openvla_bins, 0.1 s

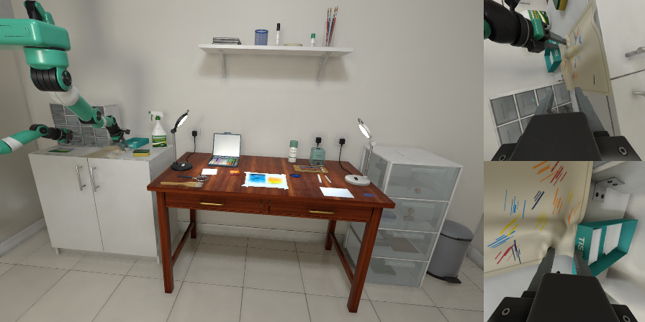R -802 -91 1600, 2 62 78, 9 -78 62, 36. L -971 -127 1434, 33 14 94, -18 98 -8, 40. Base. Camera 517, 4 -95 -31

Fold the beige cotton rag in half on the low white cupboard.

128 129 127 127 128 128 132 128 128 128 128 128 128 127 128 128 128
